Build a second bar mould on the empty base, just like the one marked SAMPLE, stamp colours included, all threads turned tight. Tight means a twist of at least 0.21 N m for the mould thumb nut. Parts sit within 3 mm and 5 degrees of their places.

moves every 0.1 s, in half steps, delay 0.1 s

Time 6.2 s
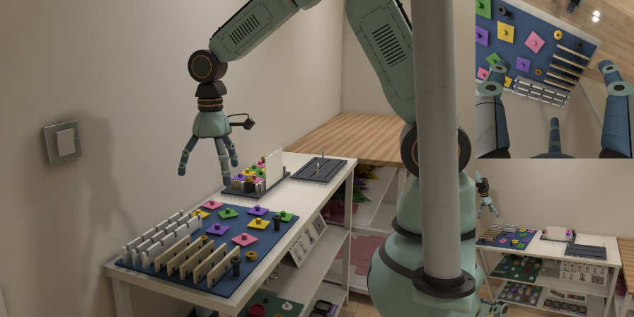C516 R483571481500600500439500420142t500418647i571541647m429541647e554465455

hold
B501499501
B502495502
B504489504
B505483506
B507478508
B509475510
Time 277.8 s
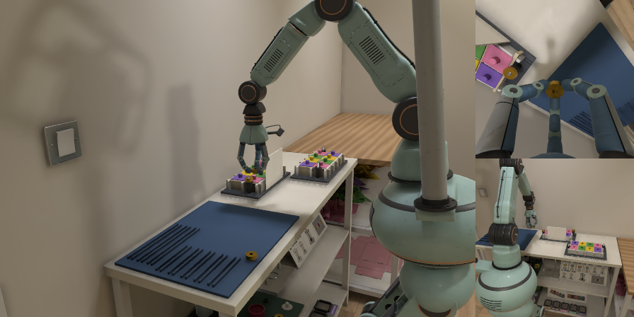C516 R513595563500600499468499405023t500481647i517510646m483510646e570472537

R559490588
R558490589
R558490589
R559490588
R559492588
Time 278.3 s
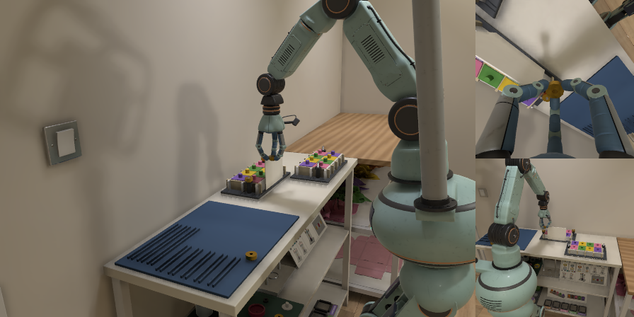C516 R529592588500600499468499405023t500481647i517510646m483510646e577471546

R559492588
R559492588i487490493m514489492
R559494588
R558496589
R558496589
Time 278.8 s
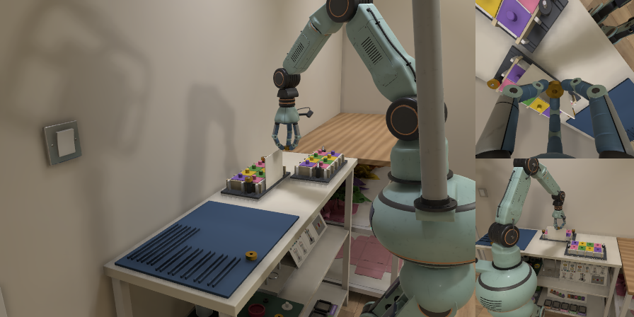C516 R546590612500600499468499405023t500481647i517510646m483510646e583473556

R559496588
R557496587
R559498588
R559500588
R559500588
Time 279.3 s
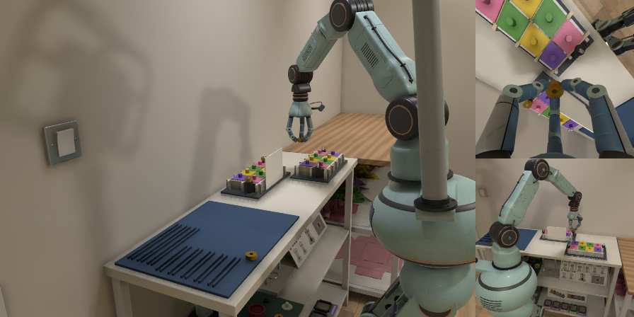C516 R562589636500600500468500405023t500481647i517510646m483510646e589479569

R559502588
R559506588
R560510590
R559512588
R558518585
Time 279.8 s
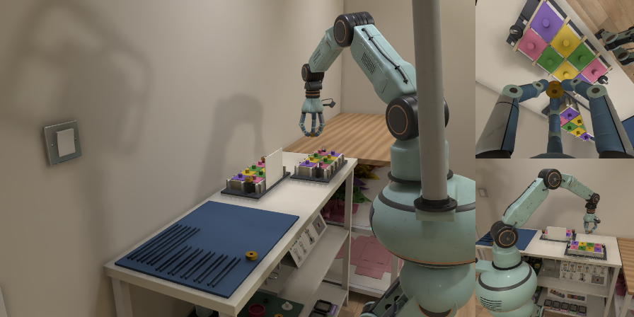C516 R579590661500600500468500405023t500481647i517510646m483510646e595491584

R555524583
R547534572t500514493m514488492
R539540558
R525542537
R513540518
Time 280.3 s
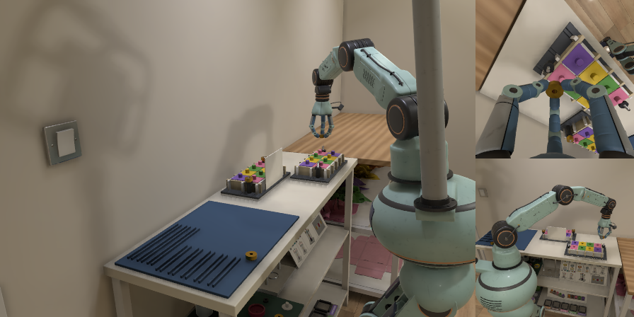C516 R593597681500600499468499405023t500481647i517510646m483509646e603512598

R503528506
R499516502
R498510499
R500504500
hold
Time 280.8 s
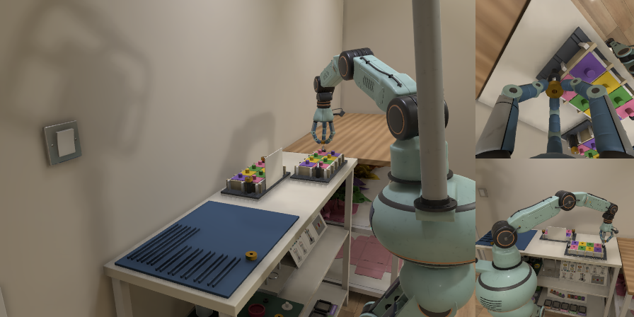C516 R594604684500600500468500405023t500481646i517510646m483509646e603518601

R500500500
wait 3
R500502500
R499506502
R499510502i488490493
R499512502
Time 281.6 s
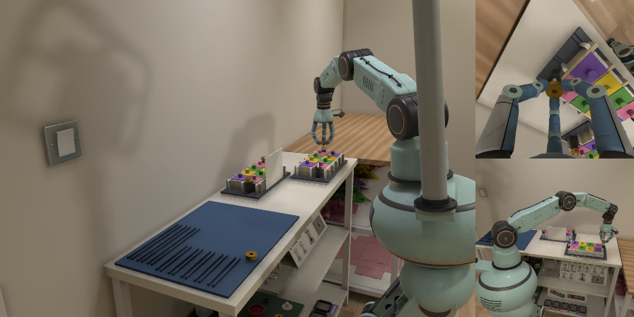C516 R594606684500600500468500405023t500481646i517510646m483509646e603519601

R500510500
R498510499
R498510499
R500510500
R500510500
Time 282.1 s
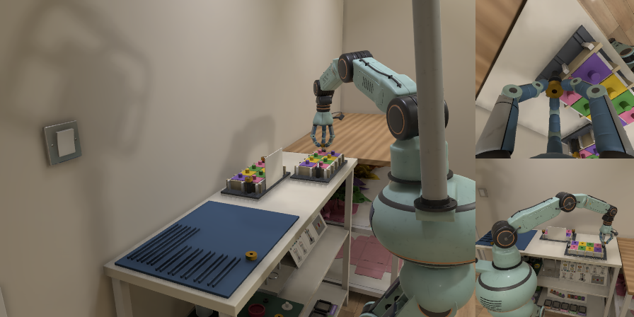C516 R594609684500600500468500405023t500481647i517510646m483509646e603520602

R500510500
R500510500
hold
hold
R500500500
hold
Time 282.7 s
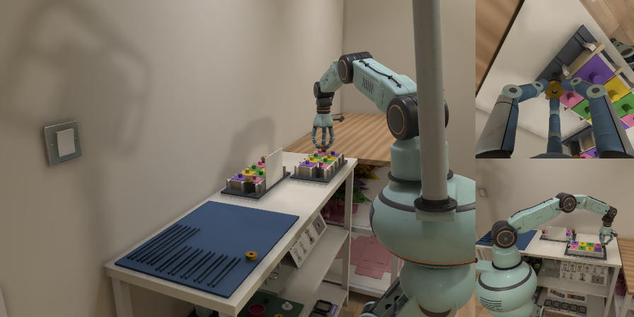C516 R594610684500600500468500405023t500481646i517510646m483509646e603521602

hold
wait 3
R500500500500524500500t500515493i487489493m514488492
R500500500500550500500i487489492
R500500500500574500500m514487491
R500500500500592500500
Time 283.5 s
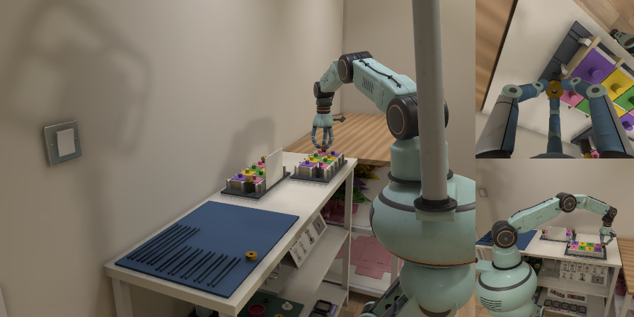C516 R594610684500600500451500413023t500481646i518509646m483509646e603521602

R500500500500602500500
R500500500500604500500
R501500498500604500500
R501500498500604500500
R501500498500604500500
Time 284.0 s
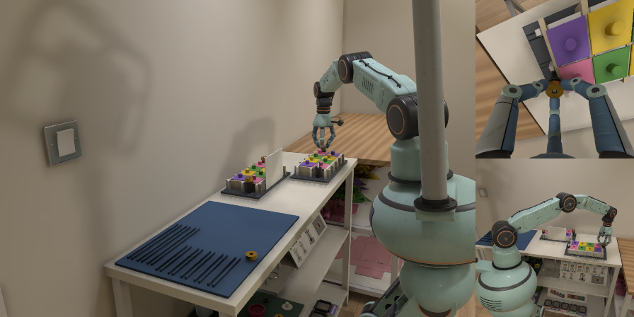C516 R594610684500600500401500489023t500480646i517509645m483509646e603521602

R499500497500604500500
R499500497500604500500
R499500497500604500500
R499500497500604500500
R499500497500604500500
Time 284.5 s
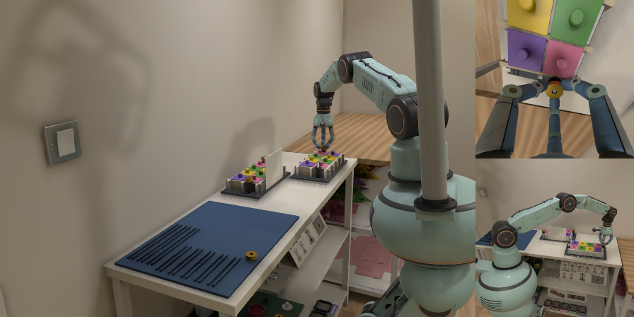C516 R594610684500600500436500577023t500481646i517509645m483509646e603521602

R499500497500604500500
R499500497500604500500
R499500497500604500500
R497500496502604501500
R497500496502604501500
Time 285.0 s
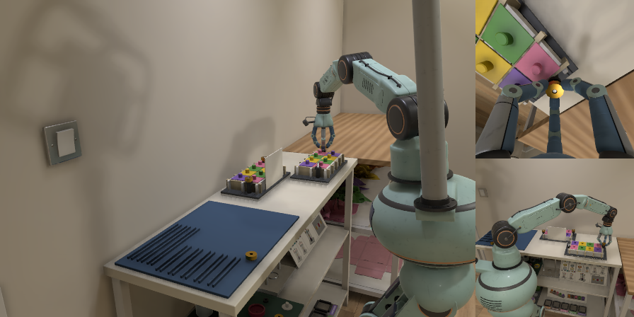C516 R594610684501600500530500596023t500481646i517509645m483509646e603521602

R499500497500604500500t500516492
R499500497500606500500
R498500499500604500500
R498500499500604500500
R498500499500604500500
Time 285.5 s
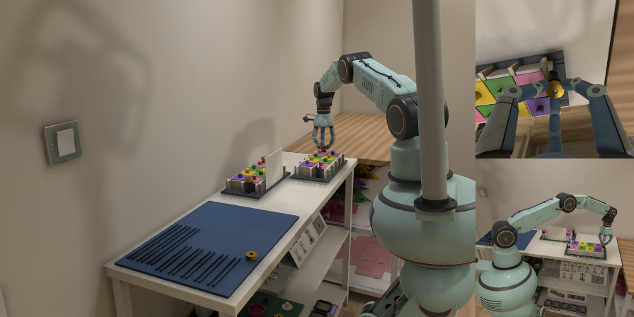C516 R594610684500600500596500527023t500481646i518509646m483510646e603521602

R498500499500604500500t500515493i486490492m513486491
R498500499501604498500
R498500499501604498500
R498500499500600500500
R500500500500582500500
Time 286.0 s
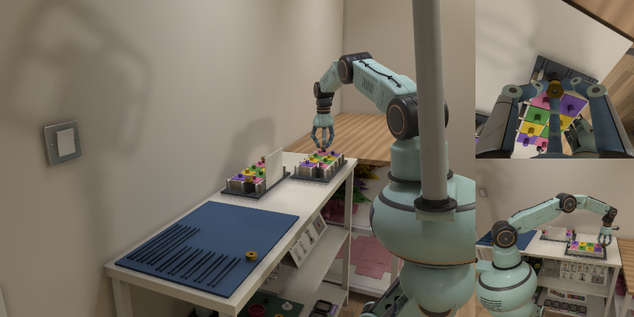C516 R594611684500600500575500434023t500481646i518509646m483509646e603521602

R501500498501560498500t500512495i489493495m510490494
R499500497501532498500t500504498i496498498m504496498
R498500499500510500500t500499500i501501500m499501500
R500500500t500497500i503502500m497502500
Rt500497500i503502500m496502500
